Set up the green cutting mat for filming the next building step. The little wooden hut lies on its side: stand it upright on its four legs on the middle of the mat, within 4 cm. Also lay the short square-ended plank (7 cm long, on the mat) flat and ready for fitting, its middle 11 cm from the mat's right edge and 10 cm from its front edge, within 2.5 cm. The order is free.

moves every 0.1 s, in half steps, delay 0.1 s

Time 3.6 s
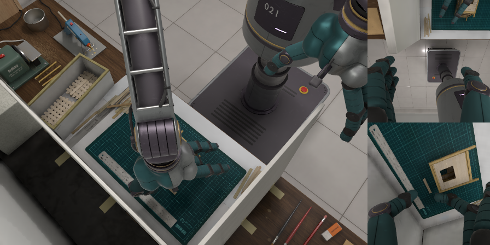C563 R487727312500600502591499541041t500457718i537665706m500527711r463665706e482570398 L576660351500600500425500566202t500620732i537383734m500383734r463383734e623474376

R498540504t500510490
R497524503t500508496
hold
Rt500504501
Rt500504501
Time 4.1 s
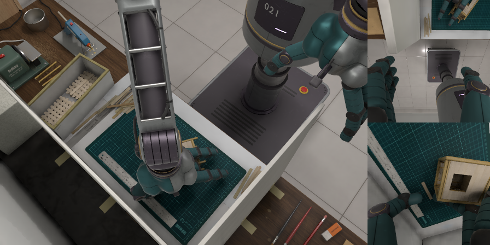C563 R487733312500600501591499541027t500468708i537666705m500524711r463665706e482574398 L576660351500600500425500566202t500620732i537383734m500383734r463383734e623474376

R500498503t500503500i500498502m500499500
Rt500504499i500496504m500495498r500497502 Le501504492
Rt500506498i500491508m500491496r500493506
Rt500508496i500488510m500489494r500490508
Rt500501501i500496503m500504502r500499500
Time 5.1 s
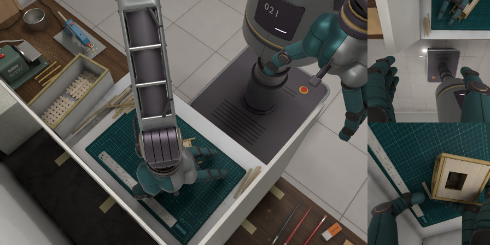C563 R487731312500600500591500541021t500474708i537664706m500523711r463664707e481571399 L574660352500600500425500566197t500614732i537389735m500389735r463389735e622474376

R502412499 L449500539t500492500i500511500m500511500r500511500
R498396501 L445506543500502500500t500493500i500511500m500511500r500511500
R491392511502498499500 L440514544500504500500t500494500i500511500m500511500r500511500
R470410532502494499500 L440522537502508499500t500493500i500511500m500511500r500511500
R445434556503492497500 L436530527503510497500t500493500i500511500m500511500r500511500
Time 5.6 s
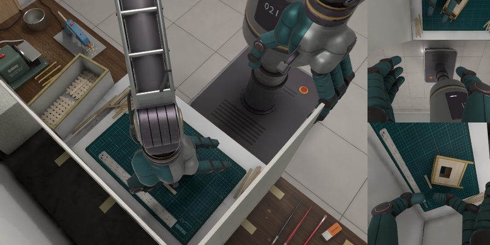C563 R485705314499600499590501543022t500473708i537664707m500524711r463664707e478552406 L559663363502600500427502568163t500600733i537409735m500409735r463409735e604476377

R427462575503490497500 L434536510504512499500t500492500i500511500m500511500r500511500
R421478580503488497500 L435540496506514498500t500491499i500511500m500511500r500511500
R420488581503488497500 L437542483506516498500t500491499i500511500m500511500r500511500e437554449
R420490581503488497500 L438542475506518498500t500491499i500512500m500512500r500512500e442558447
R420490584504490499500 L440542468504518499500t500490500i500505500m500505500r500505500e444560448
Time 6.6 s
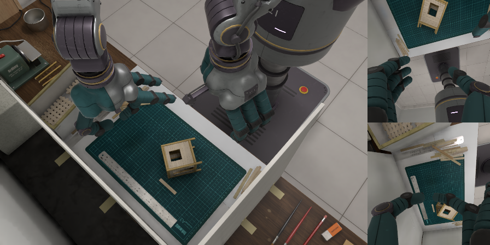C563 R446697353500600499579501561022t500473708i537664707m500524711r463664707e455538443 L526685353514599506448502586115t500574732i537431735m500431735r463431735e570505358

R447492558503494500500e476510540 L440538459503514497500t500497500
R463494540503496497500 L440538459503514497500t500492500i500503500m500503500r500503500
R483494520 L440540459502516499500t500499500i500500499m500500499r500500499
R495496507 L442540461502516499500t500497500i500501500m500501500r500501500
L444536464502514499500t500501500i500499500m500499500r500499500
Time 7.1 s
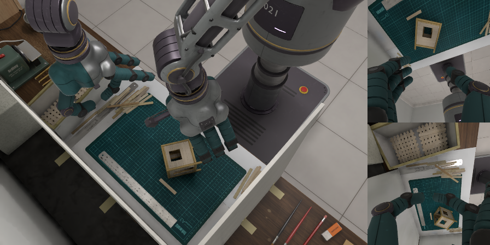C563 R435696364501600499576500565022t500473708i537664707m500524711r463664707e451539451 L509696342520598507461501592109t500571732i537433734m500433734r463433734e558524351

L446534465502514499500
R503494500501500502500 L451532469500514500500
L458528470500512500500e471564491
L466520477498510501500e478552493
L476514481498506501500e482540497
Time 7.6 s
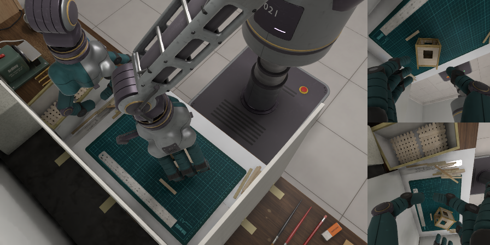C563 R435696364500600500576500565022t500473708i537664707m500524711r463664707e452538451 L495705333526596508474499596110t500571732i537433734m500433734r463433734e549541348

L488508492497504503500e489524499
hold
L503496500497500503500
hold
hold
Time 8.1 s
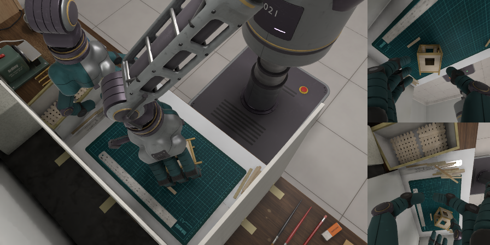C563 R435696364500600500576500565022t500473708i537664707m500524711r463664707e452538450 L493707332525597507475500597110t500571732i537433734m500433734r463433734e548543348

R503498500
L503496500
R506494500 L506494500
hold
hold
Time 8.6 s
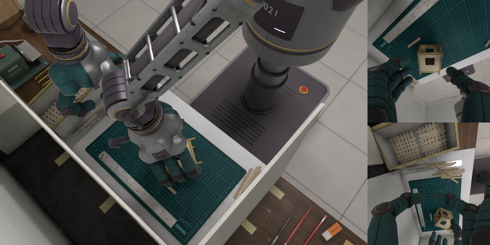C563 R435696364500600500576500565022t500473708i537664707m500524711r463664707e452538450 L493706332525597506475500597110t500571732i537433734m500433734r463433734e548542348

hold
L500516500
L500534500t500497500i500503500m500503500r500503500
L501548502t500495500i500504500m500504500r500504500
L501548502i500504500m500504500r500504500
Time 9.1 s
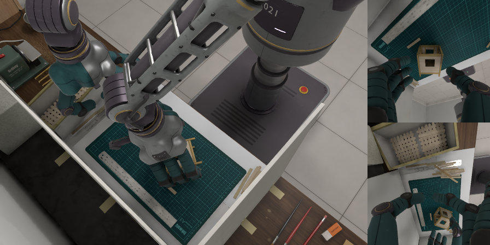C563 R436696364500600500576500565022t500473708i537664707m500524711r463664707e452538450 L493711332525596507475500597108t500570732i537434735m500434734r463434734e546548348

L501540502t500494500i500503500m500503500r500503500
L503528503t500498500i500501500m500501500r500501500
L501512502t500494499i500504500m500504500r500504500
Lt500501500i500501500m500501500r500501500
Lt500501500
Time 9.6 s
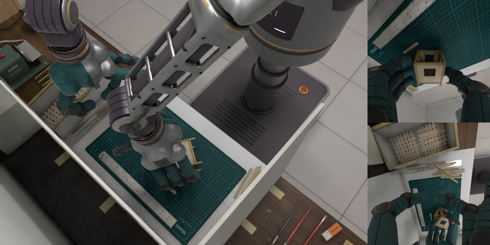C563 R436695364500600500576500565022t500473708i537664707m500524711r463664707e452538450 L493720332526596507475500597097t500563732i537438735m500438735r463438735e544553348

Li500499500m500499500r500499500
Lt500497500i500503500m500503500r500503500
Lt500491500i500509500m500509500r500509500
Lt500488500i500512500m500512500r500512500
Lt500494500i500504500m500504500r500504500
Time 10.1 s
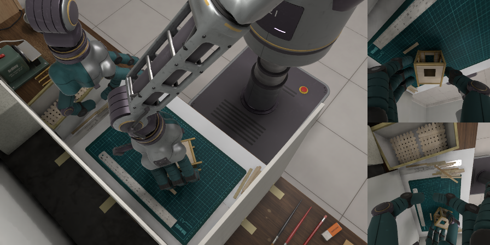C563 R436695364500600500576500565022t500473708i537664707m500524711r463664707e452538450 L493720332525597506475500597088t500560732i537443735m500443735r463443735e544553348

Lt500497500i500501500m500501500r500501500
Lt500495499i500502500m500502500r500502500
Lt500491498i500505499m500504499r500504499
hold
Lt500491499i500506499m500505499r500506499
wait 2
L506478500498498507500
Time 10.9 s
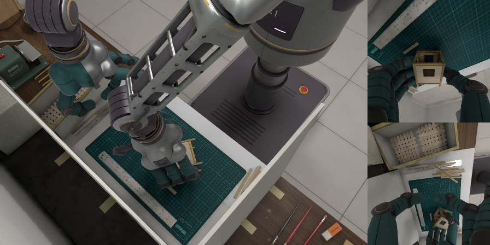C563 R435696364500600500576500565022t500473708i537664707m500524711r463664707e452538450 L493720332525597506475500597079t500555732i537447734m500448734r463448734e544553348

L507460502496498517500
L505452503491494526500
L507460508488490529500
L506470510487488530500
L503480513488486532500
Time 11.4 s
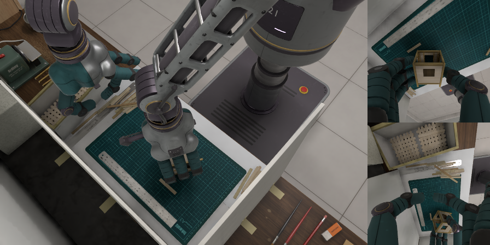C563 R436695364501600500576499565022t500473708i537664707m500524711r463664707e452538451 L493712333502600498469502595079t500555732i537447734m500448734r463448734e552532351

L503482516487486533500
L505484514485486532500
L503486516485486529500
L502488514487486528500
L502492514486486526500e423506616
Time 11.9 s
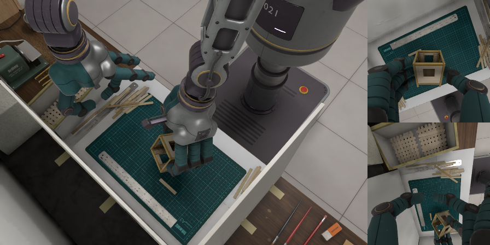C563 R436695364501600500576499565022t500473708i537664707m500524711r463664707e452538450 L492708337473595486456501590079t500555732i537447734m500448734r463448734e543520372

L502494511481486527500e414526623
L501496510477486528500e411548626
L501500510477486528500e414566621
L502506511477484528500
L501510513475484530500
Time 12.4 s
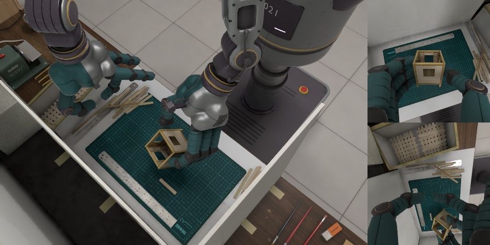C563 R436696364501600500576499565022t500473708i537664707m500524711r463664707e452538450 L491707339452581467445501583079t500555732i537447734m500448734r463448734e525530400

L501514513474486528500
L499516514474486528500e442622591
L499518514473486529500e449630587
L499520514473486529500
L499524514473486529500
